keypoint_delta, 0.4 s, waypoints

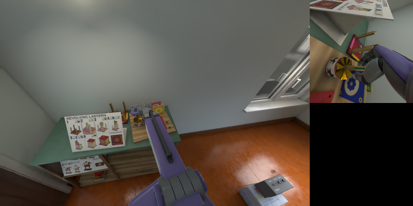R -165 704 663, 5 88 48, -99 -1 11, 29, tips 15 26 122, 21 69 123, 4 70 123, -13 70 120, -28 72 108. Base. Camera 860, 0 65 76, 100 0 0

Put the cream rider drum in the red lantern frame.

R499542498497498502506499500t500500500m500499500r500499500
